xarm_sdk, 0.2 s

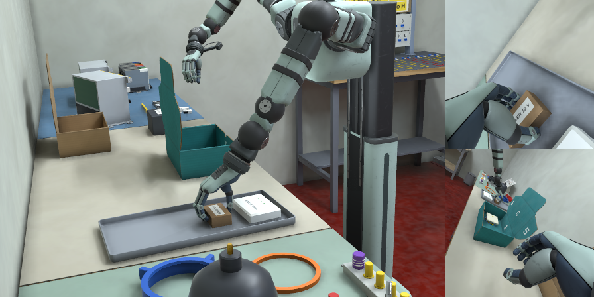R 398 -340 202, 1 32 -95, 59 77 26, 26, tips 12 20 105, 18 59 106, 4 58 106, -11 59 102. L 545 429 22, 0 0 -100, -100 -2 0, 47, tips 13 -9 104, 17 -67 106, 4 -69 106, -11 -68 102. Base. Camera 824 1570 537, -25 -92 -29, -96 27 -5
right.set_servo_cartesian([398.5, -340.4, 201.8, 164.6, -10.3, 145.3])
right.set_gripper_position(270)
right.move_thumb(12.4, 20.2, 104.8)
right.move_index(17.6, 58.5, 105.5)
right.move_middle(3.5, 58.5, 105.5)
right.move_ring(-10.5, 58.5, 101.8)
left.set_servo_cartesian([545.3, 429.0, 22.2, -179.9, 0.2, -89.0])
left.set_gripper_position(494)
left.move_thumb(13.1, -8.6, 104.4)
left.move_index(17.3, -67.0, 105.8)
left.move_middle(3.5, -69.0, 105.5)
left.move_ring(-10.7, -68.0, 102.2)
base.move(0.0, 0.0, 0.0)

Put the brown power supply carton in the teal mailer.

right.set_servo_cartesian([398.3, -340.3, 201.8, 164.6, -10.3, 145.3])
right.set_gripper_position(266)
right.move_thumb(13.0, 21.1, 104.4)
right.move_index(17.6, 58.0, 105.8)
right.move_middle(2.7, 58.4, 105.4)
right.move_ring(-10.5, 58.6, 101.7)
left.set_servo_cartesian([545.2, 429.0, 22.2, -179.9, 0.2, -89.0])
left.set_gripper_position(317)
left.move_thumb(13.1, -19.6, 103.4)
left.move_index(17.3, -64.2, 104.8)
left.move_middle(3.5, -66.0, 104.5)
left.move_ring(-10.7, -66.5, 102.2)
base.move(0.1, 0.0, 0.0)
